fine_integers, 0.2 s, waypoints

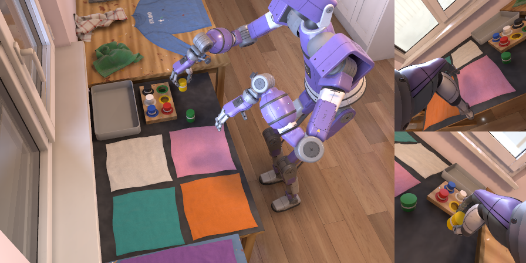R 537 -231 91, -1 0 -100, 100 0 -1, 32, tips 15 23 124, 24 71 125, 6 71 125, -10 43 57. L 427 130 181, 0 0 -100, -100 0 0, 96, tips 15 12 123, 21 -106 124, 4 -106 125, -12 -107 122. Base. Camera 840 1077 1392, -17 -60 -78, -96 28 -1
53686,-23127,9062,-22179,-22177,67,3241,1537,2318,12441,2401,7050,12496,596,7069,12518,-996,4280,5710,42695,12956,18112,-22216,22198,10,9600,1512,1203,12308,2107,-10569,12422,401,-10624,12529,-1250,-10688,12155,0,0,0

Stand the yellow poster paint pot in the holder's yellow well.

57769,-22706,9146,-22217,-22212,-4,1763,1502,2915,12335,2368,6816,12441,594,6729,12432,-995,4288,5712,42699,12973,18102,-22224,22202,6,9600,1511,1203,12308,2107,-10569,12422,401,-10624,12529,-1250,-10688,12155,1,0,0
